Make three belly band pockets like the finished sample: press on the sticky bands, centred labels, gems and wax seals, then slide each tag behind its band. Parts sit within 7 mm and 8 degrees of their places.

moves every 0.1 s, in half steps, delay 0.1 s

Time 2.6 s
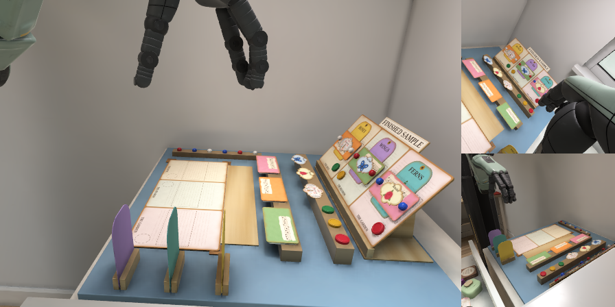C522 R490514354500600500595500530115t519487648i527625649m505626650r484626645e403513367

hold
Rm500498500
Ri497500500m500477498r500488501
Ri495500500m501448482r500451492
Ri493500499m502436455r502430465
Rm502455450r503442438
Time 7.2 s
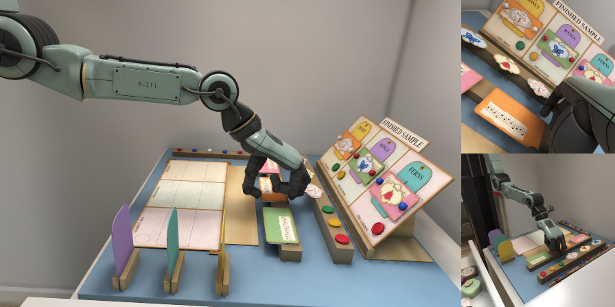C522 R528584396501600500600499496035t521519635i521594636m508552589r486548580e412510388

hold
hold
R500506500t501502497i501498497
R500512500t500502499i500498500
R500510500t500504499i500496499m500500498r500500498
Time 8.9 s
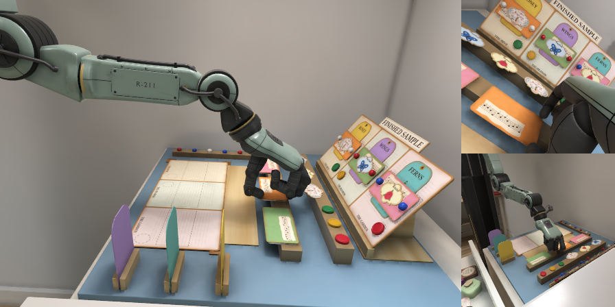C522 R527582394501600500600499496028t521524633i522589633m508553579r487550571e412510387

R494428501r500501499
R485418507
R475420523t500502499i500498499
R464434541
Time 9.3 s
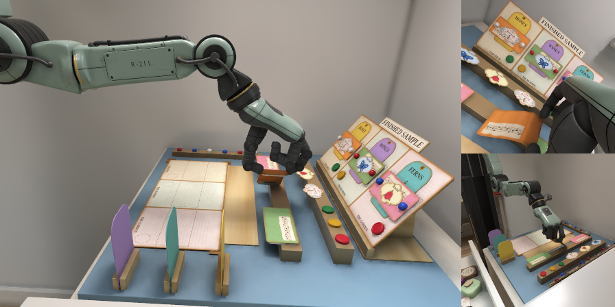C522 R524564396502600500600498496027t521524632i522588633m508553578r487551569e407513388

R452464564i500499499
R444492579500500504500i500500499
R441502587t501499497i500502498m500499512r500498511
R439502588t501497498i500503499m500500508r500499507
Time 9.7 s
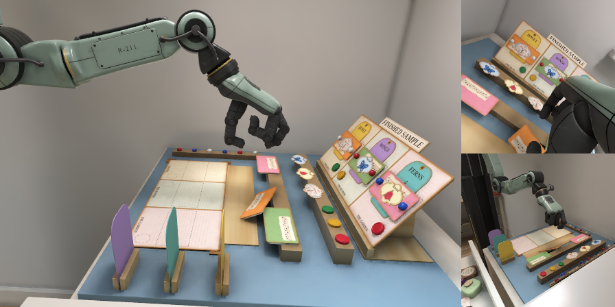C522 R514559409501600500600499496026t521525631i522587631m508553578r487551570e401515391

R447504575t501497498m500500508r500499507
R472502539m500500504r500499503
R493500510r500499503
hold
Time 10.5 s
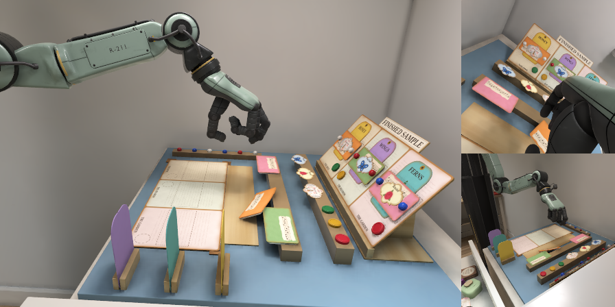C522 R508562416500600500599500486034t521520633i521593635m508552590r487548580e396517394

R531522433500532500500
R530526436500532500500
R528528441500530500500t501500500
R522534452
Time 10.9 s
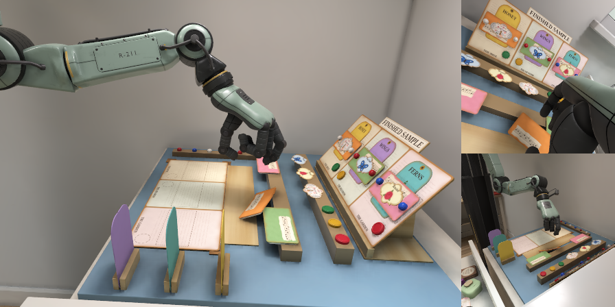C522 R514567403499600501594501465034t520520635i521593636m508552590r487548580e400516393

R519538460499506498500
R515542466
R512542473
R506526484
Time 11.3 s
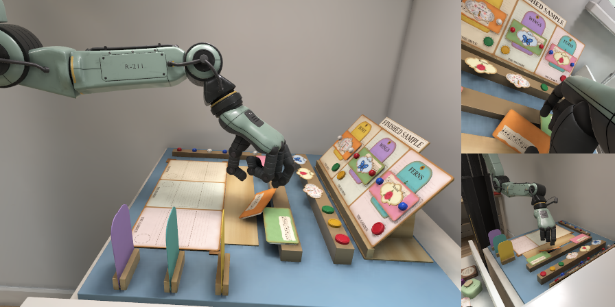C522 R518575394499600500592501460034t521520634i521593636m508552590r487548580e404514391

hold
hold
hold
R501512502
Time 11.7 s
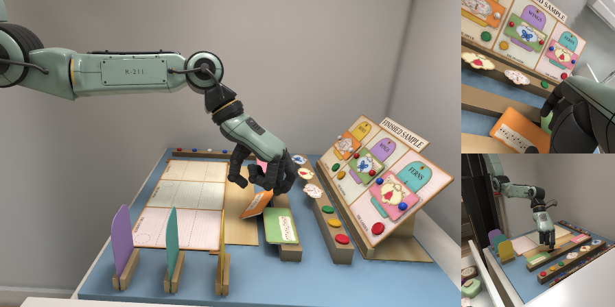C522 R519577393500600500592500460034t521520634i521593636m508552590r487548580e404514390

R501522502
R496524502
R495516503
R491510504
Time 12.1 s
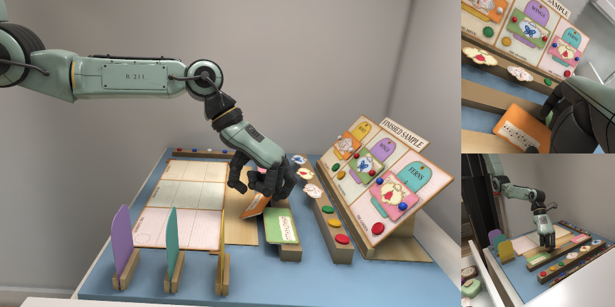C522 R518582394500600500592500460034t521520634i521593636m508552590r487548580e404514391

R489504505
R488502503
R488502503
R491502504
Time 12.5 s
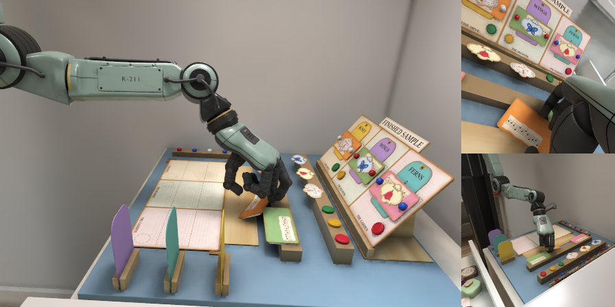C522 R516583394500600500592500460034t521520634i521593636m508552590r487548580e402515391

R491502504
hold
hold
hold
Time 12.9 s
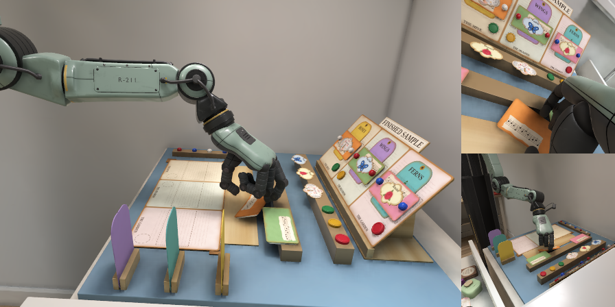C522 R515583395500600500592500460034t521520634i521593636m508552590r487548580e400516391

R497504503
R494506505
R489508505
R489508505
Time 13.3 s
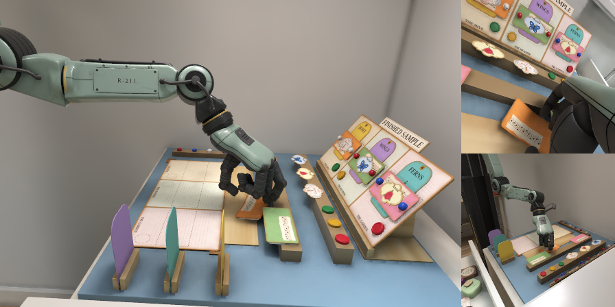C522 R514584396500600500592500460034t521520634i521593636m508552590r487548580e400516391

R490508507
R492508506
R494508505
R495508504
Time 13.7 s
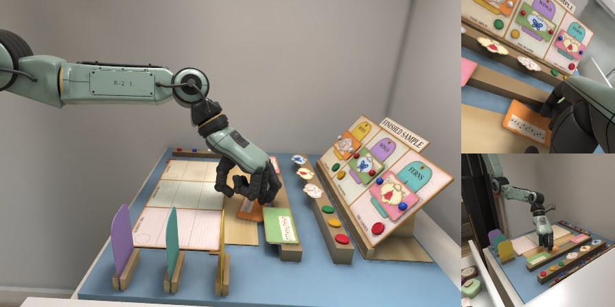C522 R512586397500600500592500460034t521520634i521593636m508552590r487548580e398516391

R500504500
R505500496
R506488495
R505476496
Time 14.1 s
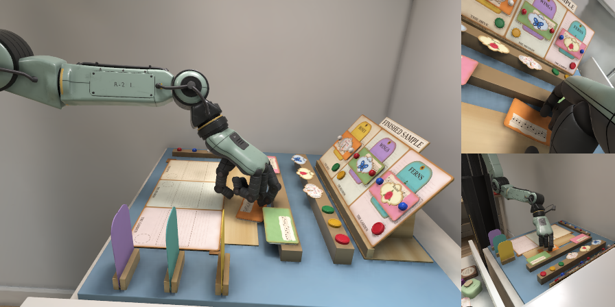C522 R512586397500600500592500460034t521520634i521593636m508552590r487548580e398516391

R500474487500498500500
R491478476
R481486460500496500500
R477494451500494500500
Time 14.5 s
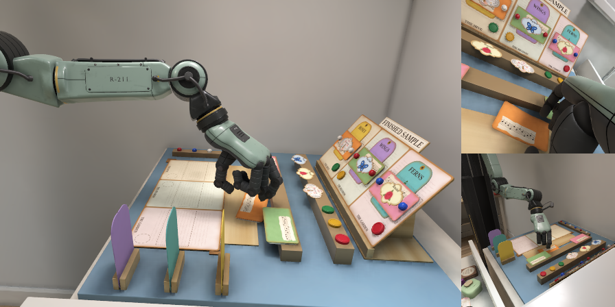C522 R511581393500600500592500462034t521520634i521593636m508552590r487548580e397517390

R485500467
R495500489
hold
R500500500
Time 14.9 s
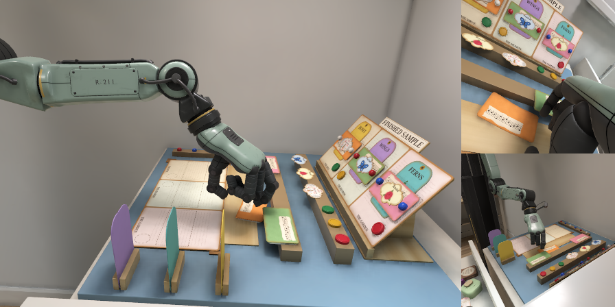C522 R509581387500600500593500464034t521520634i521593636m508552590r487548580e393518388

R503496497
R517480475
R532466454500498500500
R535472451500486500500
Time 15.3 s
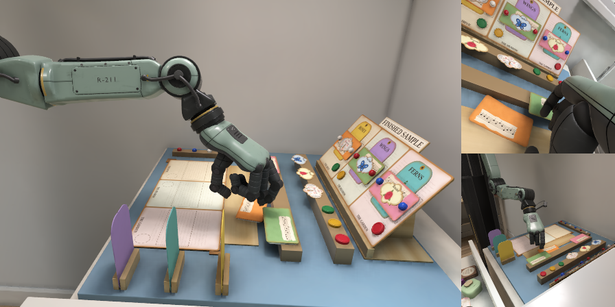C522 R511578383500600500593500464034t521520634i521593636m508552590r487548580e394518387

R530486455500474500500
R528496456500470500500
R530498455499470498500
R528500456499472498500
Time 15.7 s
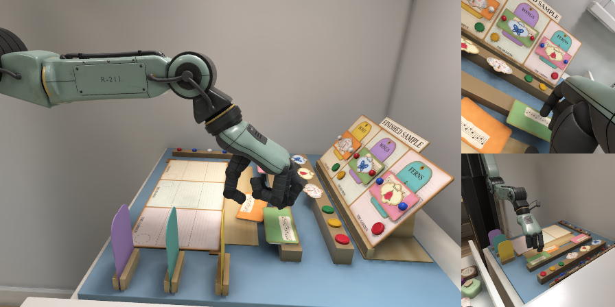C522 R518575373500600500598500482034t521520634i521593636m508552590r487548580e401516382

R530500455499476498500
R530502455
R527504459500496500500
R517502475
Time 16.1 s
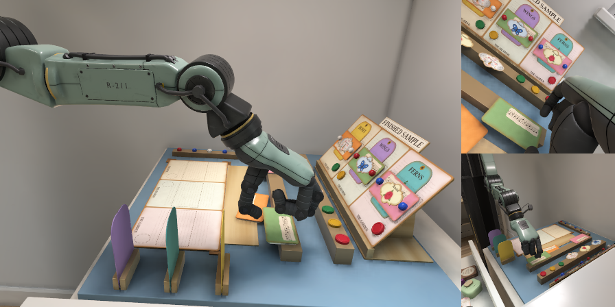C522 R525575364501600500600499496034t521520634i521593636m508552590r487548580e409512377

hold
hold
hold
hold
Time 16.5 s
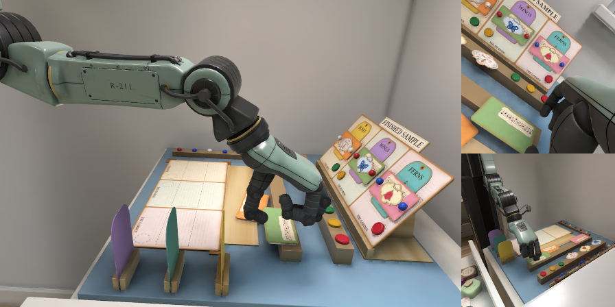C522 R526575361500600500600500496034t521520634i521593636m508552590r487548580e412510375

hold
R500522500
R500542500
R500540500
R500524500
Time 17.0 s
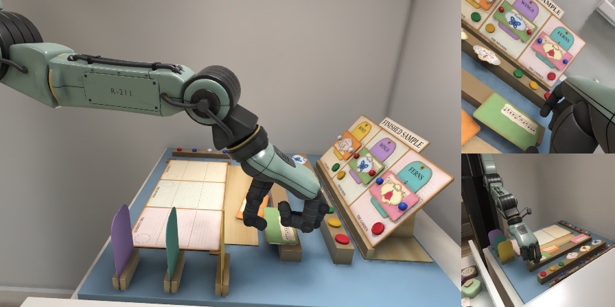C522 R526581361500600500600500496034t521520634i521593636m508552590r487548580e413509375

R497512499
hold
hold
hold
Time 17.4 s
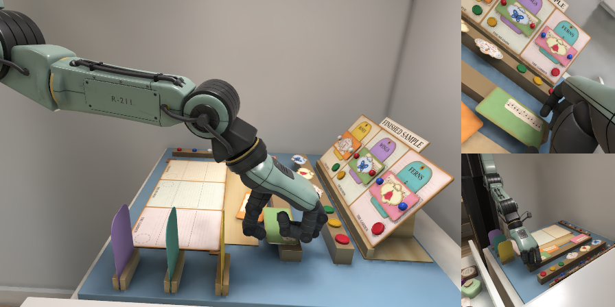C522 R526584361501600500600499496034t521520634i521593636m508552590r487548580e413509375

R503506501t500501497i500498497
R503512501t500502499i500498500
R500510500t500504499i500496499m500500498r500500498
Rt500500501i500499500m500500499r500500499
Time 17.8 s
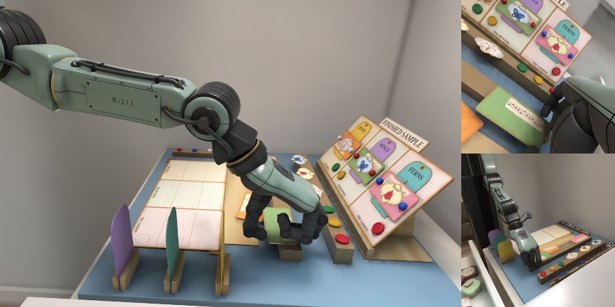C522 R527585361501600500600499496033t521520633i521592634m508552590r487548580e414509375

Rt501503500i501497499m500500498r500500499
Rt501504499i501495498m500500496r500500497
hold
Rm500500496r500500496
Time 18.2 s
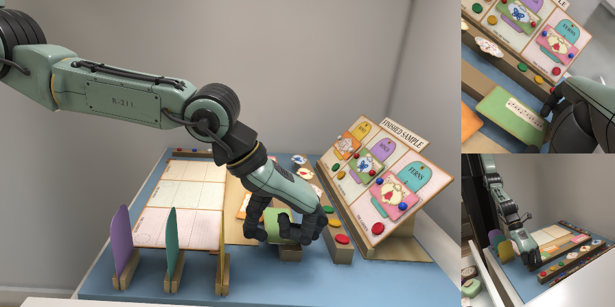C522 R527585361501600500600499496032t521521633i521592634m508552586r487548577e414509375

R498502501t500503500i500497499r500500498
R498500501t500501500i500499500m500500501r500500501
R500496500t500499501i500500501
R500494500t499499502i500500502m500500502r500500502
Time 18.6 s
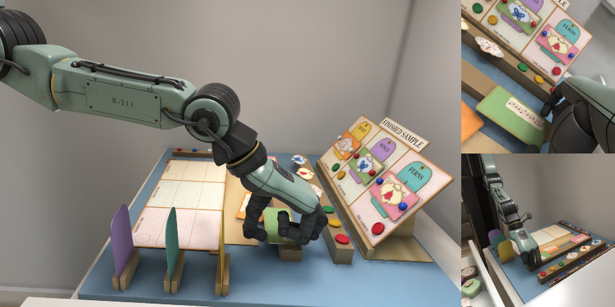C522 R526585361500600500600500496033t521521633i521593634m508552585r487548576e413509375

R500492500
R498492501t500500501
R498492501m500500502r500500502
Rm500500503
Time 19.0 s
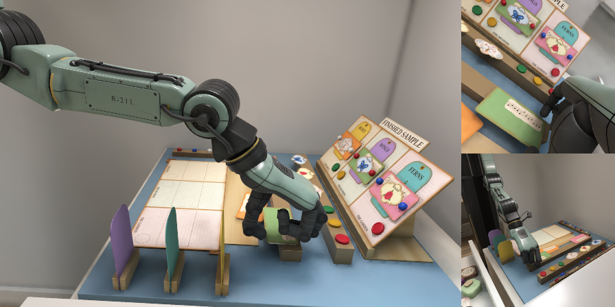C522 R526583361501600500600499496034t520520635i521593636m508552586r487548577e413509375

R497498499t500499500m500500503r500500502
R497502499
R500504500m500500501r500500501
hold
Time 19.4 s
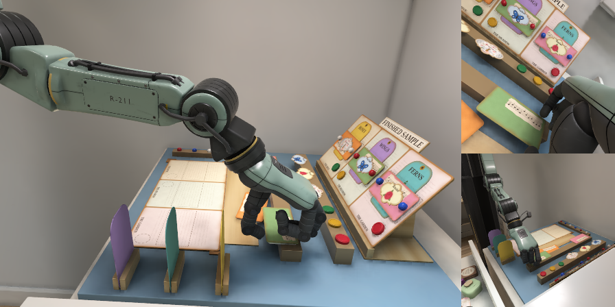C522 R526583361501600500600499496034t521519635i521593636m508552589r487548579e412510375

hold
hold
R500506500t501503494i501497494
R500512500t500503499i500498499
R500510500t500501498i500500499
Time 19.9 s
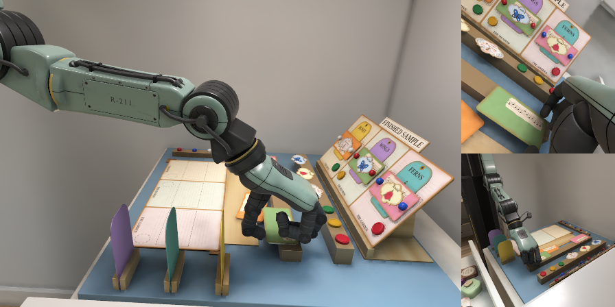C522 R526584361501600500600499496032t521521632i522591632m508552589r487548580e413509375

Rt500500501i500499500
R496506500500500500500t500503499i500497498m500500498r500500498
Rm500500496r500500496
R498504501
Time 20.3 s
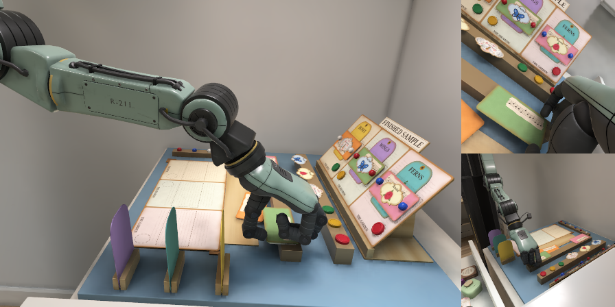C522 R526585361501600500600499496030t521522632i521591632m508552588r487548578e413509375

Ri500496500m500500496r500500496
Rm500500496r500500497
R498500496t501503499i501496499m500500496r500500497
R497496493m500500496r500501497
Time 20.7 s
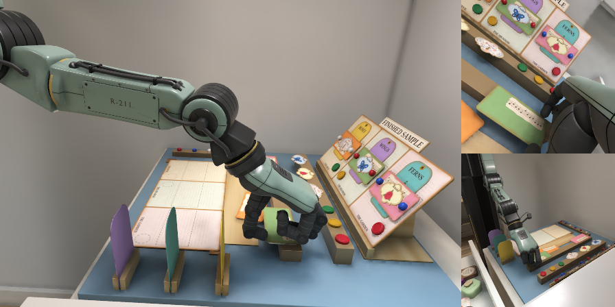C522 R526585361501600500600499496029t521523631i522590632m508552583r487548574e413509375

R497492488m500500497r500501497
R498486486m500501497r500501498
R500466491r500501498
R499446498r500502499
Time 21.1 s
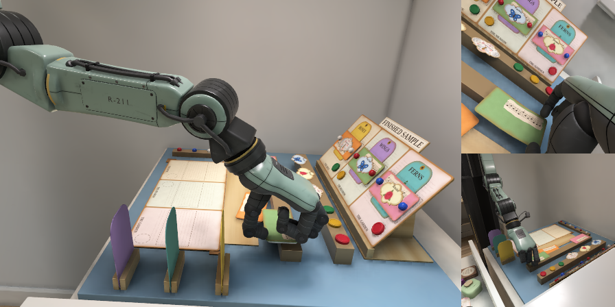C522 R526582359501600500600499496029t522523631i522589631m508553578r487549570e412509374

R495426503
R485418507
R473424523
R463436544
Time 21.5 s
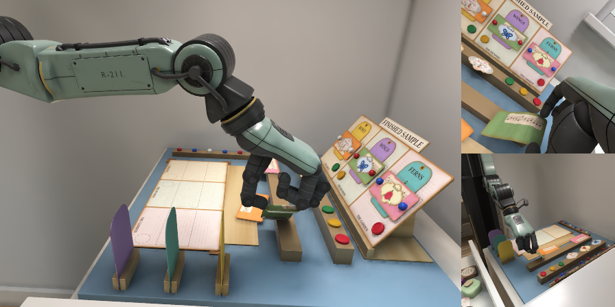C522 R524566360502600500600498496029t522523631i522589631m508553578r487551569e409511375

R451464567
R446490583502500504500
R442502589
R442504589
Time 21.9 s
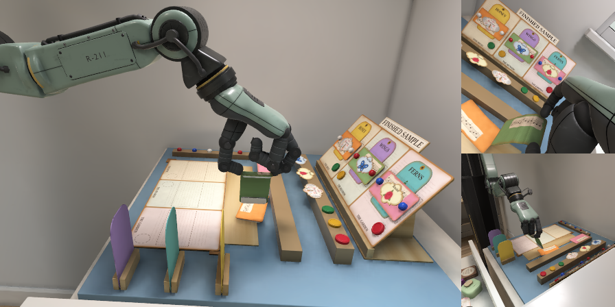C522 R511559377501600500600499496029t522523631i522589631m508553578r487551569e396517382

R440504589
R442504589500500504500
R441502587
R441504587
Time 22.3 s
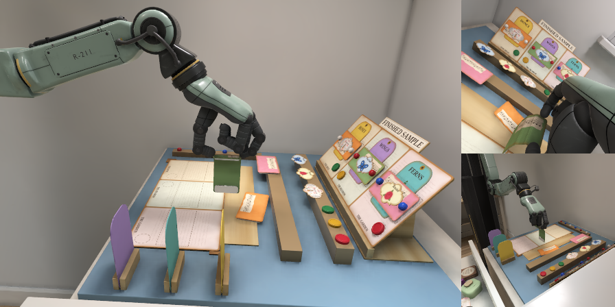C522 R500560394499600499600501496029t522523631i522589631m508553578r487551569e387520386

R440506581
R438510571
R440518546
R446524521
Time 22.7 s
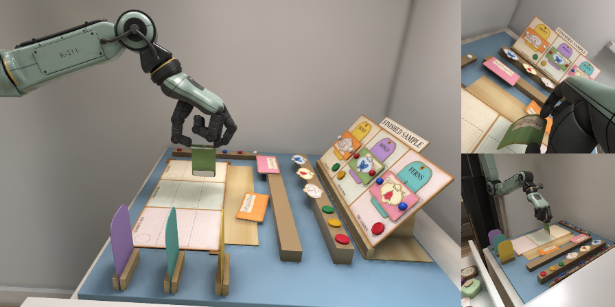C522 R484562411499600499600501496029t522523631i522589631m508553578r487551569e373522388

R468516506
hold
hold
R502502499501498502500
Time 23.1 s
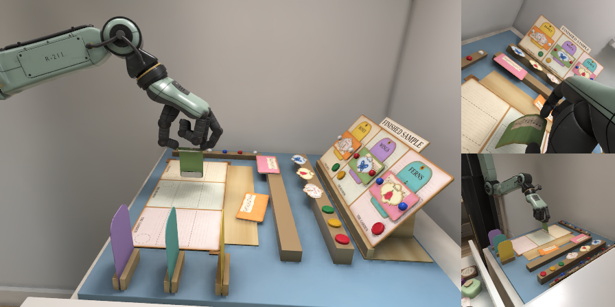C522 R480564412499600500600501496029t522523631i522589631m508553578r487551569e369523387

hold
hold
R498522492
R497544484
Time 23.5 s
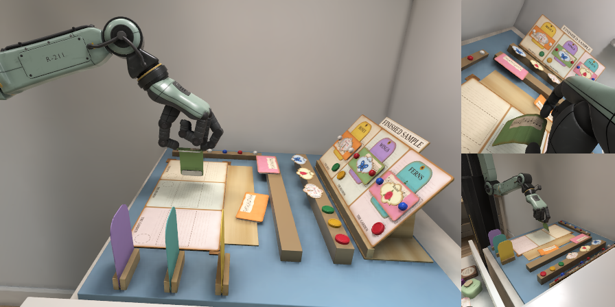C522 R480566411498600500600502497029t522523631i522589631m508553578r487551569e369523387

R497548470504500500500
R498542461511500499500
R498542457514500498500
R497544460517502499500
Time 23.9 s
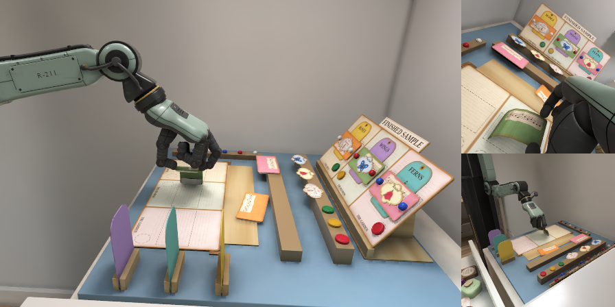C522 R480575405498600505600502497029t522523631i522589631m508553578r487551569e366523386

R497544466517502499500
R501542473517500499500
R500538480517500499500
R500532487514502498500
